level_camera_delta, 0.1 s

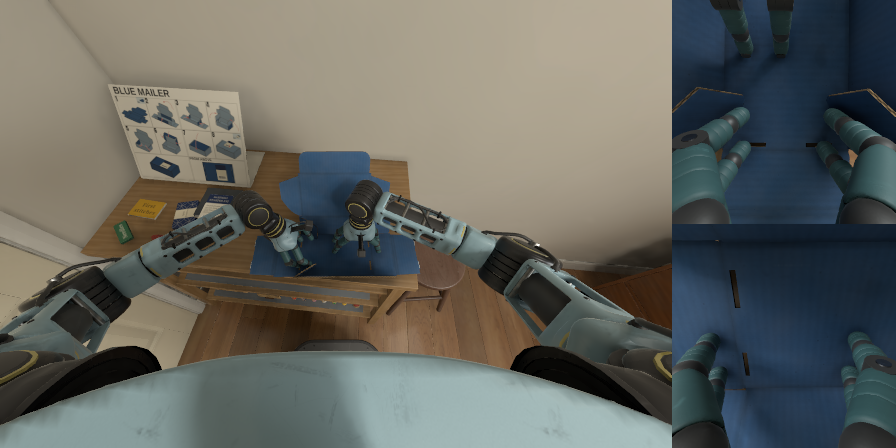R 63 612 310, 0 100 1, -100 0 -1, 112, tips 18 -66 131, 19 66 131, -19 66 131, -19 -66 131. L -94 600 286, 39 92 0, 1 0 -100, 67, tips 18 44 132, 19 -39 133, -19 -42 133, -19 41 133. Base. Head 0 58. Camera 1426, 0 85 53, 100 0 0

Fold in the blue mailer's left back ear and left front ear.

R500515498499500500489t499511504i500490503m500492503r500513504 L515506501500500513487t500493498i500508498m500511498r500490498 B500500500
